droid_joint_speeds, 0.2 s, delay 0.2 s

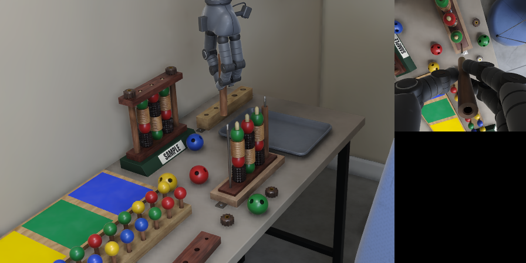R joints 137 20 -108 115 -70 39 23, 593 21 328, 0 1 -100, -96 29 0, 4, tips 0 -13 176, 15 12 178, -15 16 178. Torso joints 520. Base. Camera -247 945 840, 63 -62 -46, -73 -68 -7

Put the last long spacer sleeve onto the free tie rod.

[-0.05, 0.03, -0.02, 0.06, 0.01, -0.04, 0.01, 1.00, 0.000, 0.000, 0.000, 0.000, 0.000, 0.000, 0.000, 0.000, 0.000, 0.000, 0.000, 0.000, 0.00]
